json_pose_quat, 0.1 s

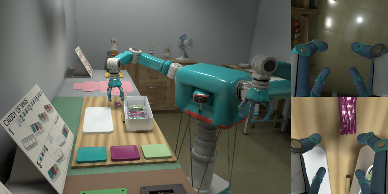R 475 -373 866, -6 3 -100, -30 95 5, 88, tips 0 -48 123, 47 0 123, 0 53 122, -47 0 123. L 335 443 990, 0 0 -100, -85 -52 0, 57, tips 0 35 123, 35 0 123, 0 -35 123, -35 0 123. Base. Camera 1208 865 1323, -59 -75 -30, -80 60 5
{"right": {"position": [0.475, -0.373, 0.866], "rotation": [0.027, 0.152, -0.988, -0.019], "gripper": 0.088, "thumb": [0.000, -0.048, 0.123], "index": [0.047, 0.000, 0.123], "middle": [0.000, 0.053, 0.122], "ring": [-0.047, 0.000, 0.123]}, "left": {"position": [0.335, 0.443, 0.990], "rotation": [0.002, 0.872, -0.489, -0.002], "gripper": 0.057, "thumb": [0.000, 0.035, 0.123], "index": [0.035, 0.000, 0.123], "middle": [0.000, -0.035, 0.123], "ring": [-0.035, 0.000, 0.123]}, "base": [0.000, 0.000, 0.000]}

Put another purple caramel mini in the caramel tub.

{"right": {"position": [0.465, -0.385, 0.886], "rotation": [0.023, 0.139, -0.990, -0.015], "gripper": 0.087, "thumb": [0.000, -0.047, 0.123], "middle": [0.000, 0.051, 0.122]}, "left": {"thumb": [0.000, 0.034, 0.123], "middle": [0.000, -0.035, 0.124]}}
